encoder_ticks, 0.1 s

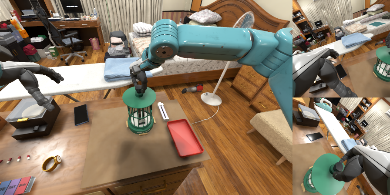R joints 111 40 -91 110 71 -72 57, 526 -113 250, 0 0 -100, 95 31 -1, 22, tips 16 22 124, 16 72 126, 6 45 68. L joints -25 136 41 119 -89 36 -97, 506 152 303, 1 -39 -92, -100 -5 0, 96, tips 15 25 116, 21 -118 116, 4 -119 118. Torso joints 292. Base. Head -17 42. Camera 154 -25 534, 71 -22 -67, -30 -95 0
3307,2499,1011,3302,2860,1232,2697,22,16,22,124,16,72,126,6,45,68,1760,3601,2513,3398,1038,2460,939,96,15,25,116,21,-118,116,4,-119,118,292,0,0,2048,1850,2523

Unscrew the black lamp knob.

3332,2401,985,3283,2808,1034,3055,22,16,21,124,15,73,126,6,44,73,1760,3600,2513,3398,1038,2460,939,96,15,25,115,21,-119,116,4,-119,118,292,0,0,2048,1851,2523
